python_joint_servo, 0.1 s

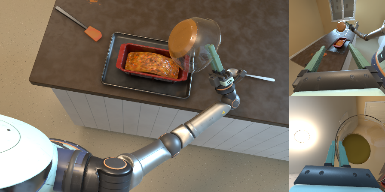R joints 36 31 35 54 -48 87 5, 517 -469 1193, 48 56 67, 51 44 -74, 10. L joints 18 45 31 132 -67 78 -16, 348 201 1234, 44 -88 -16, -90 -44 -3, 80. Torso joints 376. Camera -8 -280 1995, 37 0 -93, 16 -99 6
right.servo_j([0.625, 0.538, 0.618, 0.943, -0.831, 1.517, 0.085])
right.gripper.move(0.010)
left.servo_j([0.308, 0.786, 0.540, 2.312, -1.164, 1.366, -0.288])
left.gripper.move(0.080)
torso.move(0.376)

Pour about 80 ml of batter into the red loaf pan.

right.servo_j([0.625, 0.523, 0.625, 0.953, -0.818, 1.508, 0.084])
right.gripper.move(0.000)
left.servo_j([0.305, 0.784, 0.546, 2.313, -1.162, 1.368, -0.288])
